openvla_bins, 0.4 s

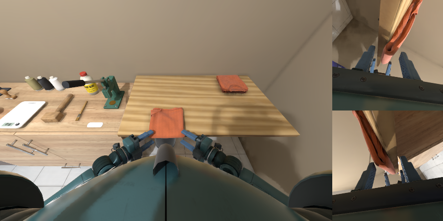R 84 127 522, -71 -36 60, -1 86 51, 54. L -72 128 520, 71 -35 62, 1 -86 -50, 54. Base. Head 0 49. Camera 1278, 0 -66 -75

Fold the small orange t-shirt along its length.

124 124 131 128 128 128 125 131 125 131 130 128 128 124 128 128 128 128 128
